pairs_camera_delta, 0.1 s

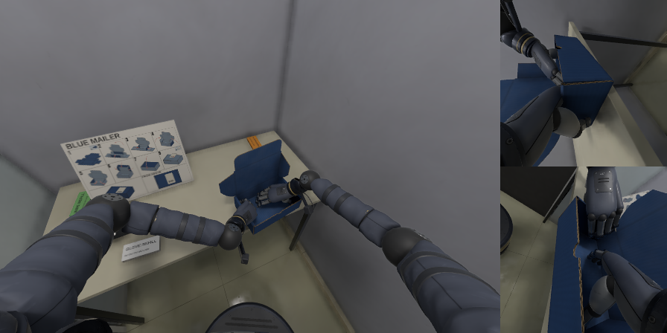R 108 171 799, -2 55 84, -100 2 -4, 96, tips 15 -26 115, 21 119 116, 4 120 117, -13 121 113, -28 116 94. L -37 190 749, -37 5 93, -85 38 -36, 5, tips 16 -39 123, 21 -59 124, 4 -58 125, -12 -59 122, -28 -59 109. Base. Camera 704, 0 -69 -73

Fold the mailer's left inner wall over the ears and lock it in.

R: position x=+1 y=+5 z=+3 rotation rx=-0.4 ry=+0.0 rz=-0.4 thumb thumb_x=+1 thumb_y=+0 thumb_z=+0 index index_x=+0 index_y=+0 index_z=+0 middle middle_x=+1 middle_y=+0 middle_z=+1 little little_x=+0 little_y=+1 little_z=-1 | L: position x=-1 y=+8 z=+10 rotation rx=-0.1 ry=-0.3 rz=+0.1 grip=-5 thumb thumb_x=-2 thumb_y=-9 thumb_z=-3 index index_x=+0 index_y=-3 index_z=+1 middle middle_x=+0 middle_y=+3 middle_z=-1 ring ring_x=+0 ring_y=+2 ring_z=-1 little little_x=+0 little_y=+1 little_z=+0 | base forward=+0 left=+0 turn_left=+0.0
